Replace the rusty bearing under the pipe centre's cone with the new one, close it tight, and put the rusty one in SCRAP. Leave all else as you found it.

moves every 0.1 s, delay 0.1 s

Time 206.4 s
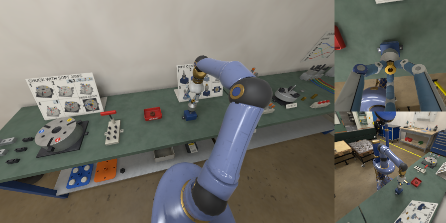C547 R544625388500600500582500442021t500482646i516509646m484510646e555548308 E495547

R500498500500513500500
Rt500510495i486493493m514491493
Rt500508496i488494494m511492494
hold
hold
Rt500509496
R500497500
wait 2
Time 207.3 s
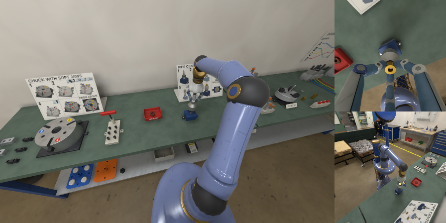C547 R544625388500600500569500427021t500482646i516509647m483510647e554548308 E495547

Rt500507497i491495496m510494496
Rt500502499i497498499m503498499
Rt500499500i501500500m499500500
Rt500499500i501501500m499500500
Rt500498500i501501499m499501499
Rt500498500i502501499m498501499
Rt500496500i503502500m497502500
Ri503502500m497502500
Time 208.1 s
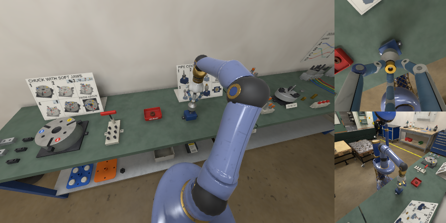C547 R544625388500600500569500427027t500479646i519511646m481511647e554548308 E495547

Rm498501500
Rt500499500
R500500500500496500500t500499500
R500500500500477500500
R500500500500456500500
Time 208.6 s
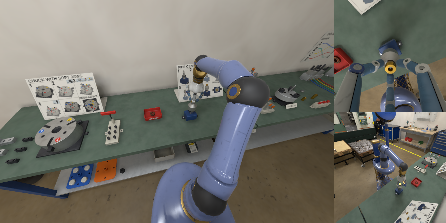C547 R544625388500600500573500432033t500476646i521513647m479512647e555548309 E495547

R500500500500445500500
R500500500500443500500e514505501
R500499500500443499500
R500500500500444499500
R499500500499444500500e514508503
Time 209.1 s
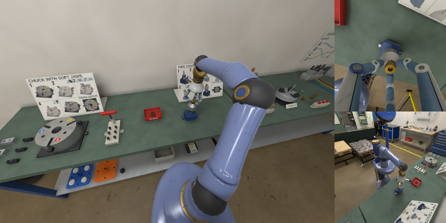C547 R544625388500600500597500525033t500475646i521513647m478512647e560551309 E495547

R500500500499444500500
R501500500500444500500e515510503
R500500500500444499500
R500500500500443499500
R500500500499444500500e514511504
